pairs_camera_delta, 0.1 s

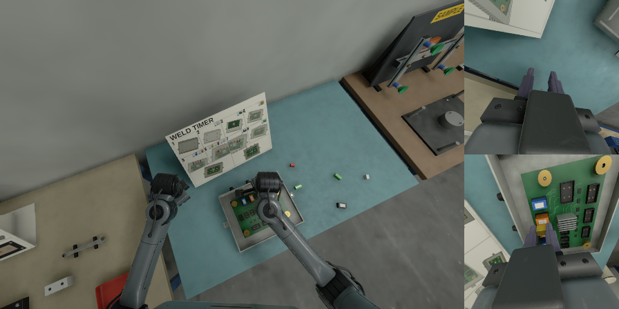R 110 163 774, 0 36 93, 40 86 -33, 19. L -203 169 769, 0 36 93, 65 71 -27, 32. Base. Camera 1714, 0 -36 -93

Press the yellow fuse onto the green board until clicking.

R: position x=-30 y=+36 z=-13 rotation rx=-0.2 ry=-0.2 rz=+0.1 grip=-10 | L: position x=+0 y=+0 z=+0 | base forward=+0 left=+0 turn_left=+0.0
